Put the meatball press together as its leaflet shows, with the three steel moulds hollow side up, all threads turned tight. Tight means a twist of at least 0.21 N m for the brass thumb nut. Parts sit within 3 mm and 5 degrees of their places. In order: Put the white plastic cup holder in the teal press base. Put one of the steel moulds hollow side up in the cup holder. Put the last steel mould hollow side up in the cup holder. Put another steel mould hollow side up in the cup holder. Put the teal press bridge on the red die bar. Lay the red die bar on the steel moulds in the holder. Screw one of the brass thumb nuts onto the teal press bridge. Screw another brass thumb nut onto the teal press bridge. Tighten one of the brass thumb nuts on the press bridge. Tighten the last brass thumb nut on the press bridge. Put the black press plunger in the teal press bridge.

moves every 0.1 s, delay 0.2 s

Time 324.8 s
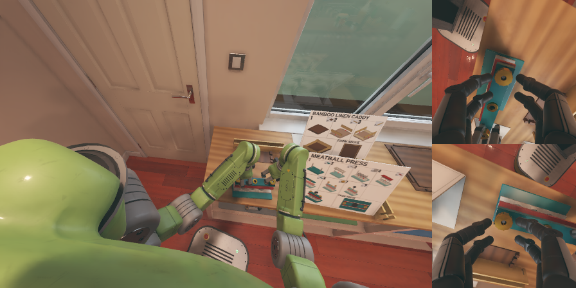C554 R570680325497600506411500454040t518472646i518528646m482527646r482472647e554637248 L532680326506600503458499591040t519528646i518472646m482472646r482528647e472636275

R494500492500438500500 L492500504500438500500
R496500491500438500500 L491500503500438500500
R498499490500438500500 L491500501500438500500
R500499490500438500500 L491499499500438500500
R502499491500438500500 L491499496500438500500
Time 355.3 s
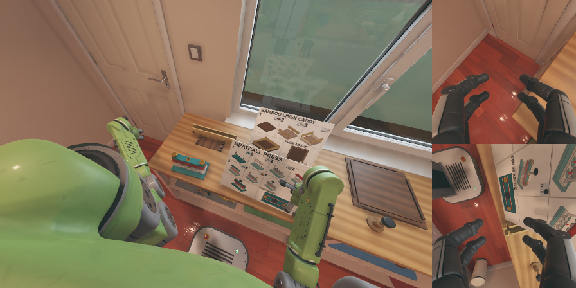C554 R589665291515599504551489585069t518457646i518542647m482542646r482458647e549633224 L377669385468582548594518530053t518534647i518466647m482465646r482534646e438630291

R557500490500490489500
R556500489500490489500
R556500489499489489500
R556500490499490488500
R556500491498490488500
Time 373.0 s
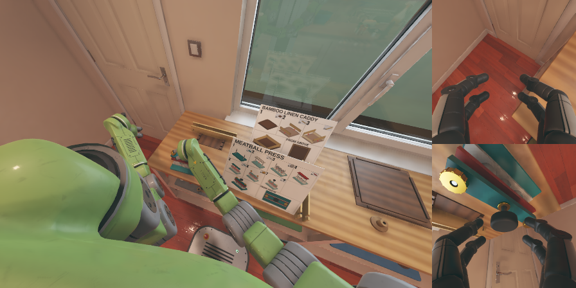C554 R457670360475582551410499457071t518457647i518544647m482543647r482457646e519627266 L377664385468582548594519530053t518534647i518466647m482465646r482534646e438631291

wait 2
R502493498
R504483496
R515481489498501499500
R531489478495502498500
R543497470494503498500
R547500467493504498500
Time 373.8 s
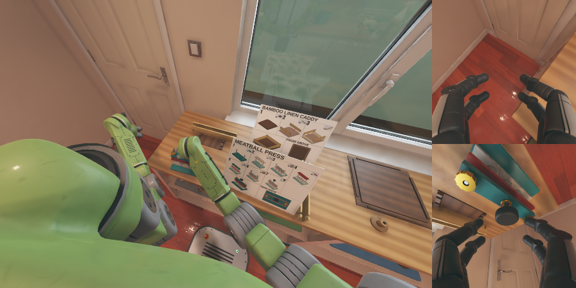C554 R464664355476584549409499458071t518457647i518544647m482543647r482457646e523629263 L377664385468582548594518530053t518534647i518466647m482465646r482534646e438630291

R549501466493504497500
R548502466493504497500
R548502466493504497500
R548502467493504497500
R549502467492504496500
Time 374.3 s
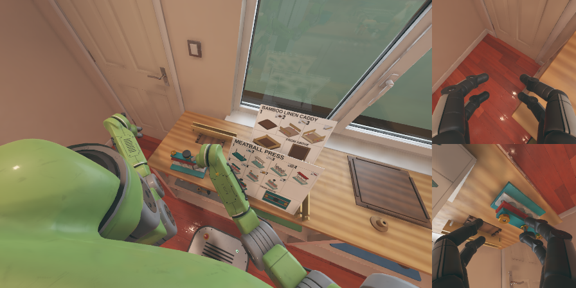C554 R488664339482590541407497465071t518457647i518544647m482543647r482457646e535635250 L377664385468582548594518530053t518534647i518466647m482465646r482534646e438630292

R549502466492504496500
R548502466493504496500
R548503466493504496500
R547502467493504496500
R546502468493504497500
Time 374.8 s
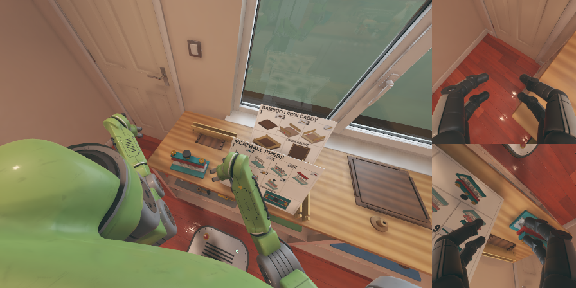C554 R513666322489595531404499471071t518457647i518544647m482543647r482457646e545636236 L377664385468582548594518530053t518534647i518466647m482465646r482534646e438630292

R541502472494504497500
R534502476495503497500
R526501482496502497500e504493485 Le500501500
R519501486497502498500
R511501492498501498500
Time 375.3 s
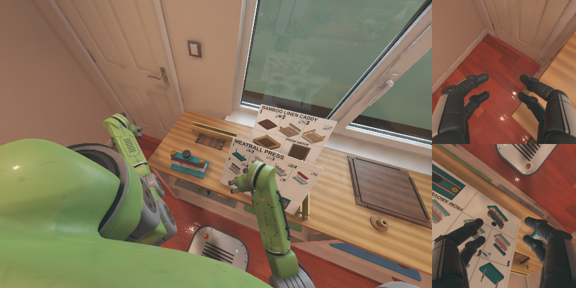C554 R531666309494597523403500476071t518457647i518544647m482543647r482457646e550635225 L377664385468582548594519530053t518534647i518466647m482465646r482534646e438631292

R505501495
R502500498
hold
hold
hold
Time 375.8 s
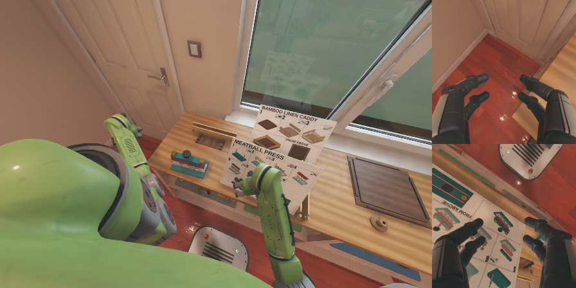C554 R535667307496598521403501477071t518457647i518544647m482543647r482457646e550634223 L377664385468582548594519530053t518534647i518466647m482465646r482534646e438631292

hold
hold
hold
hold
hold
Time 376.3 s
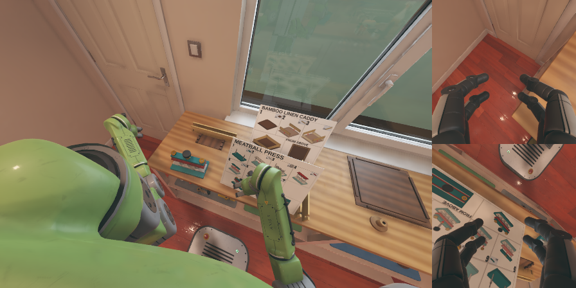C554 R534667307496598521403501477071t518457647i518544647m482543647r482457646e550634223 L377664385468582548594519530053t518534647i518466647m482465646r482534646e438631292

done
